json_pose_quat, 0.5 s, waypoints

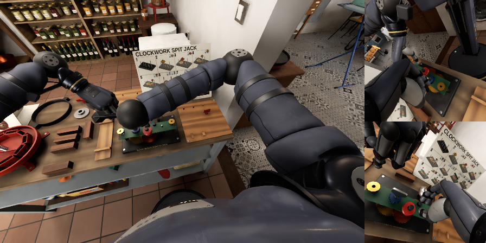R 449 31 971, 4 -2 -100, 98 -21 4, 15, tips 15 33 124, 24 62 125, 6 62 125, -10 40 65, -21 39 59. L 485 163 1004, -3 -6 -100, 59 81 -7, 0, tips 22 -44 81, 17 -48 125, 6 -44 74, -10 -40 67, -22 -39 60. Base. Camera 119 -19 1402, 55 -16 -82, -28 -96 0
{"right": {"position": [0.449, 0.031, 0.971], "rotation": [0.020, 0.778, 0.628, 0.011], "gripper": 0.015, "thumb": [0.015, 0.033, 0.124], "index": [0.024, 0.062, 0.125], "middle": [0.006, 0.062, 0.125], "ring": [-0.010, 0.040, 0.065], "little": [-0.021, 0.039, 0.059]}, "left": {"position": [0.485, 0.163, 1.004], "rotation": [0.006, -0.309, -0.950, 0.033], "gripper": 0.000, "thumb": [0.022, -0.044, 0.081], "index": [0.017, -0.048, 0.125], "middle": [0.006, -0.044, 0.074], "ring": [-0.010, -0.040, 0.067], "little": [-0.022, -0.039, 0.060]}, "base": [0.000, 0.000, 0.000]}

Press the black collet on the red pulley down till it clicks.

{"right": {"position": [0.475, -0.081, 0.960], "rotation": [0.024, 0.758, 0.651, 0.016], "gripper": 0.007, "thumb": [0.015, 0.036, 0.123], "index": [0.024, 0.059, 0.124], "middle": [0.006, 0.060, 0.124], "little": [-0.021, 0.039, 0.058]}, "left": {"position": [0.460, 0.074, 0.987], "rotation": [0.035, -0.077, -0.985, 0.153], "thumb": [0.021, -0.044, 0.081], "index": [0.017, -0.048, 0.124], "middle": [0.006, -0.043, 0.075], "ring": [-0.010, -0.040, 0.066]}}
